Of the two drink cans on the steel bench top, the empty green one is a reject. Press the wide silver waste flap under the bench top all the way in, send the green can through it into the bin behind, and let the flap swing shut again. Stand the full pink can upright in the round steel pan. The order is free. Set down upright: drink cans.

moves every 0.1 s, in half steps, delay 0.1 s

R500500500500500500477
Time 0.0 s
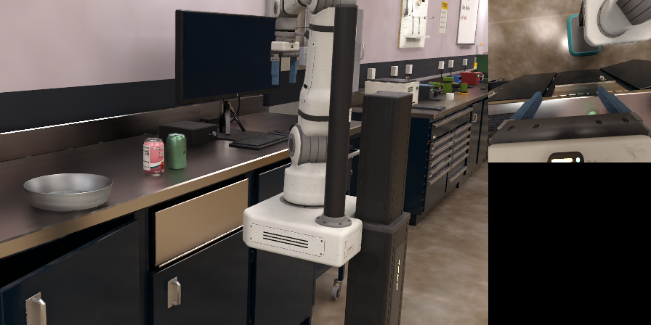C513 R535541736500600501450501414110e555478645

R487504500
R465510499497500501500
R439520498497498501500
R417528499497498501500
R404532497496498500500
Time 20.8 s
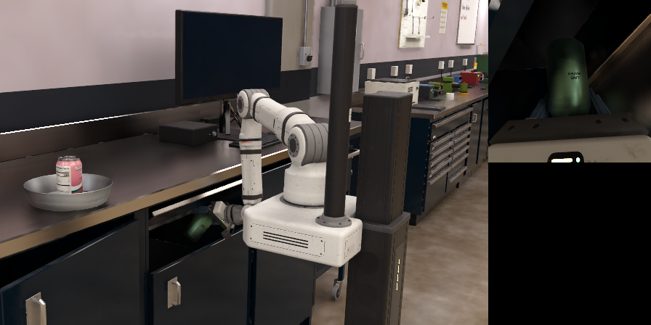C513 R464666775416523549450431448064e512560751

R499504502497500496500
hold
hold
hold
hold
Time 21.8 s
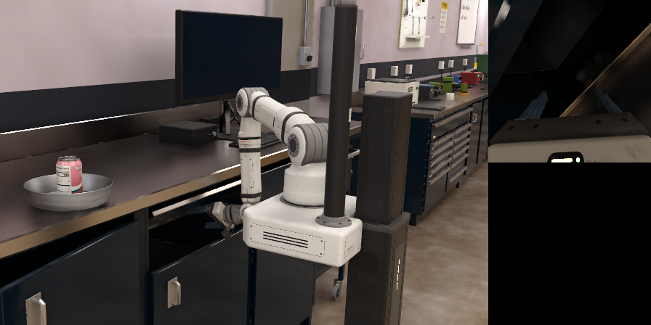C513 R464668776417528549447432450089e511559751

R541490473
R564484462
R574484455501500503500
R579484453
R576484456
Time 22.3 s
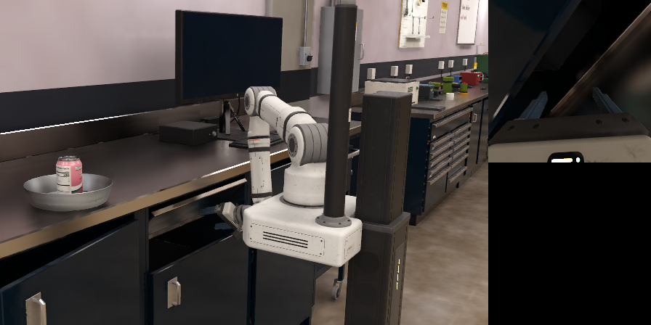C513 R476666768418528549447432449089e520558754

R563486463
R549488470499500502503
R538492476
R538492476499500502513
R549490470
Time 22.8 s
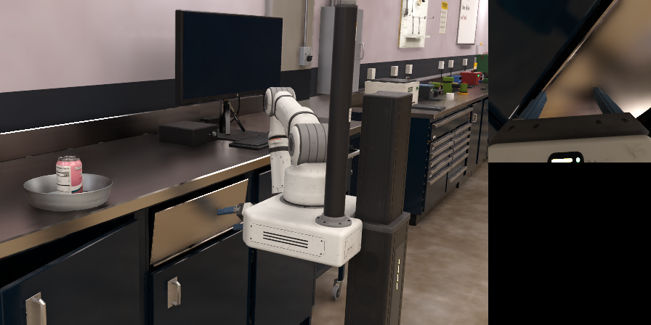C513 R491663759417528549447432449092e535559758

R558488465498500499509
R556488466
R544490472
R525494485498500499500
R509498495
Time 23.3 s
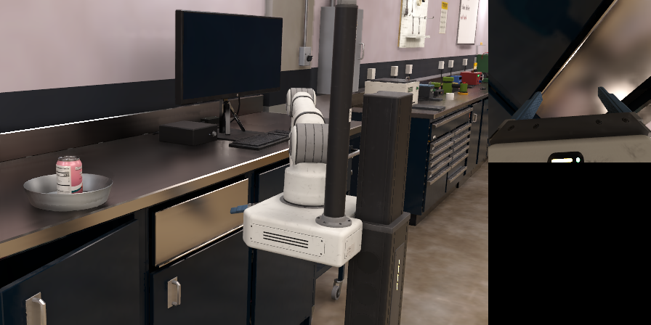C513 R504661752417528549447432450110e553559760

hold
hold
hold
hold
hold
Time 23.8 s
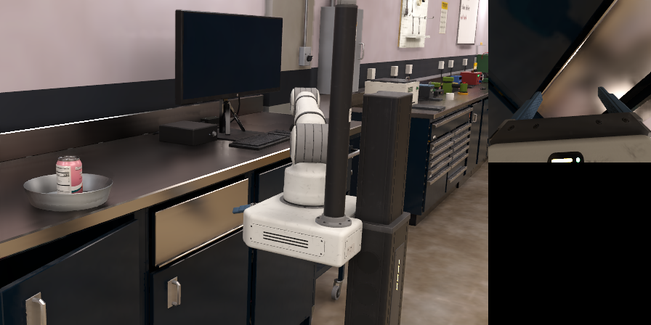C513 R505660751418529549447432450110e555559760

hold
hold
hold
hold
hold
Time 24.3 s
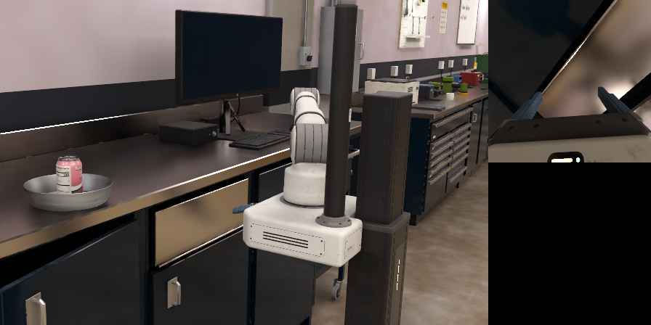C513 R505660751418529549447432450110e555559760

hold
hold
hold
hold
